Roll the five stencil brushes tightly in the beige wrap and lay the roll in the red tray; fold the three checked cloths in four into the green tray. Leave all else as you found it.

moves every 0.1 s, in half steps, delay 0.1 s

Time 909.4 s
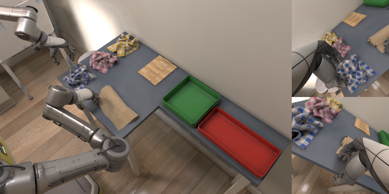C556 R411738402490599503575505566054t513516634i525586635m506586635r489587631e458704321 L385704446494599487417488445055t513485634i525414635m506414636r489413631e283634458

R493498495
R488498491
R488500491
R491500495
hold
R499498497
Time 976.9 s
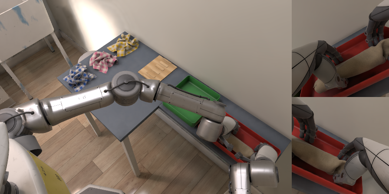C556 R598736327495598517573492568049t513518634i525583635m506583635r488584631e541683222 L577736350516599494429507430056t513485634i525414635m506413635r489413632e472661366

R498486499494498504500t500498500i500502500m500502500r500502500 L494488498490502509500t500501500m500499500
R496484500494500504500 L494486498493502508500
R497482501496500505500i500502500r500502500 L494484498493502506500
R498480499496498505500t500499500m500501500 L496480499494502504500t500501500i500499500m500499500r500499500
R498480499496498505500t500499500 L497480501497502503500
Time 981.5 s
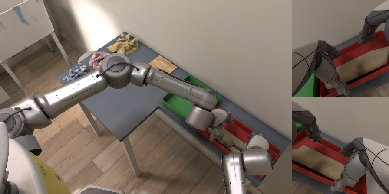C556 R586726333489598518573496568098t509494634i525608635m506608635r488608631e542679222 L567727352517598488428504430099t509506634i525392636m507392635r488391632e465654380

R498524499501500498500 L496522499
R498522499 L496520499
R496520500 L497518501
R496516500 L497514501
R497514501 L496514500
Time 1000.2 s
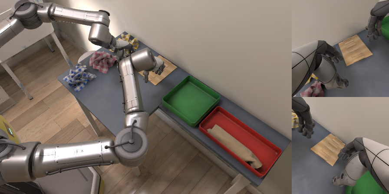C556 R494712421483598500558510581060t512513634i525589635m506589635r489589631e479667312 L465711444505598482433490427059t513486634i525411635m507411635r489410631e362644460

hold
R482498502501498498500t500501500i500499500m500499500r500499500 L482498502501502498500i500501500m500501500r500501500
R468500499503496499500t500504500i500498500r500497500 L469500503501506498500t500498500i500502500m500502500r500502500
R445500499503494497500t500501500i500499500r500499500 L449500506503510497500i500501500m500501500r500503500
R427500501504492495500t501504500i500496500m500496500r500496500 L430500510505512498500t500493500i500503500m500502500r500505500
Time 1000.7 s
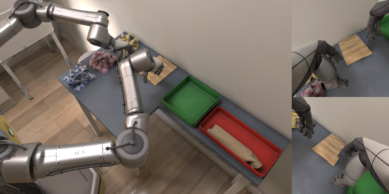C556 R490712422483599501557509582057t513515634i525588635m506588635r489588631e479668310 L461712445505598483431491428057t513486634i525413635m507412635r489412631e357643464

R412502501506490496500t501504500i500495500m500495500r500496500 L415502511506514496500t500498500m500503500r500502500
R405504503506490496500i500495500m500495500r500495500 L408504511504516495500t500499500i500501500m500501500r500504500
R403504502506488496500t501504500i500495500m500495500r500496500 L408504511503516497500t500495500i500504500m500503500r500503500
R401504502506488496500i500498500m500499500r500494500 L408504513505516498500t500497500i500503500m500503500
R404504500506488496500t500508499i500496500m500498500 L408504513505516498500t501496500i500505500m500505500r500504500
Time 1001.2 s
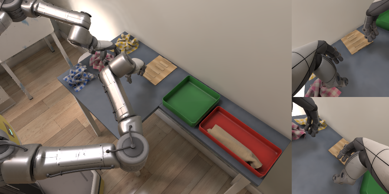C556 R467713422488599505549502587046t513520634i525581635m506582635r489582632e478673310 L440712448507599487422498438049t513480634i525416635m506415635r489417631e336641474

R404504500506488496500t500501500m500498500r500498500 L408504511506516496500t501496500i500505500m500505500r500505500
R404506500506488496500t501503500i500495500m500495500r500497500e492522522 L408504511504516495500i500505500m500505500
R404504500506490496500t500503500i500495500m500495500r500495500e491518529 L408504511503516497500t501496500i500505500m500505500r500504500
R406504499506490496500i500495500m500495500 L408504511505518498500t501496500i500504500m500505500r500503500
R408504500506488496500t501504500i500495500m500495500r500495500 L410504511505518498500i500502500m500501500r500505500
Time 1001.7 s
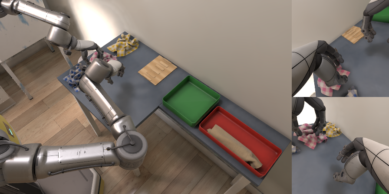C556 R443714423492599509541495591035t514525634i525575635m506577635r489575632e476679316 L417714451510599490414504450036t514475634i525424635m506423635r489423631e311640479

R416510501505490498500t501503500m500495500 L411504510505516498500t500499500i500501500m500501500r500501500
R423512499505492498500t501503500i500497500m500495500r500497500 L416506507503514497500t500498500i500504500m500504500r500503500
R432516498505492498500t501504500i500498500 L424510504504514495500t501496500i500505500m500505500r500503500
R441516497505492498500i500497500m500497500r500498500 L432514498504514495500t501495500i500505500m500505500r500504500
R446520497504494500500t500501500i500499500m501500500 L443518494503512497500t500497500i500501500m500501500r500503500
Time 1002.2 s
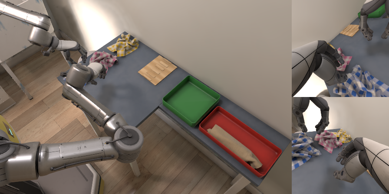C556 R423717424494599514533489594024t515530634i525570635m506570635r489570631e471687324 L395716454513599494408510463026t515471634i525429635m506428635r489428631e287639478

R446520497504494500500t500503499i500497499m500498499r500498500 L448520489501510496500t500493498i500504499m500502499r500503500
R446520497505494498500t500500501i500499500m500499500 L451524488501510496500t500499500i500502500m500503500
R446520497503494497500t500503500i500498500m500497500r500498500 L451524488501510496500t500499500m500501500r500502500e459500489
R446520497503494497500t500499500i500501500m500501500 L453522489504510495500t500496499i500502499m500501499e462500488
R446518497505494498500t500505499i500497500m500498500r500498500 L453522489504510495500t500499500i500502500m500502500r500502500e460500487
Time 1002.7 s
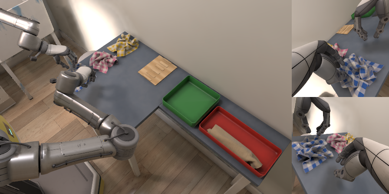C556 R409723424495598517528485595018t516533634i525567635m506567635r489568631e466695330 L382722452517598495405515472019t516467634i525432635m506431635r489432631e275639475

R446520497505494498500t500501500i500499500 L452522486502510494500t500501500i500500501m500500501
R446520497505494498500t500503500i500497500m500496500r500498500e477524521 L454522487501510496500t500498500i500501500m500501500r500503500
R450520496504494500500t500499500i500499500m501500500 L455520488501510496500t500501501i500501500m500501500r500501500
R455516496504494500500t500505499i500497499m500499499r500498500 L459518489501508496500t500497501i500503500m500504500r500502500
R465512498503496499500t500501500i500499500m500499500 L469516493503506497500t499500500i500501500m500501500
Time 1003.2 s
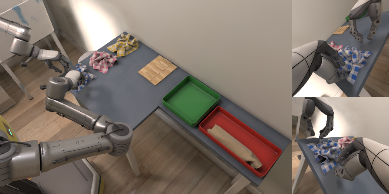C556 R394728424496598521522480596014t516535634i525564635m507565635r489565631e460702335 L369728450521598495404520481015t516465634i525434635m506433635r489435631e264639471

R475508497m499500500 L479510494503504499500t500493498i500505499m500502499
R488504498500498500500t500503499i499498499m500499500 Lt500499500i500501500m500501500
Rt500501500i500500501m500499500 L498500495t500496499i500502500m500502500
Rt500501500i500499500m500499500 Lt500493498i499503499m500502499
Rt500505499i500497499m500499500 Lt500502500i500499500m500499500
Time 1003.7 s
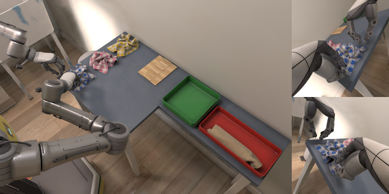C556 R391730424497598521520480596009t517538633i525563635m506564635r489564631e458704337 L367730449522598496404521483008t517461633i525438635m506436635r489436631e262639470

Rt500499501i500501500 Lt499504501m500500501
Rt500501500i500499500 Lt499505502m500500501
Rt499497501i500502501
hold
R501498496m500501501 L501498496
R504498495i500501500 L504498495
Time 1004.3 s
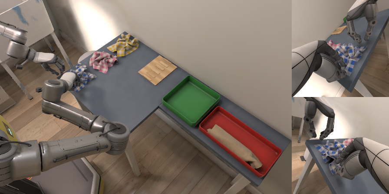C556 R391729424496598521520480596009t516538634i525563635m506563635r489564631e458704337 L367730449522598496404521483010t516463634i525436635m506436635r489436631e262639470

hold
hold
L499500497
hold
R498502499 L501500498
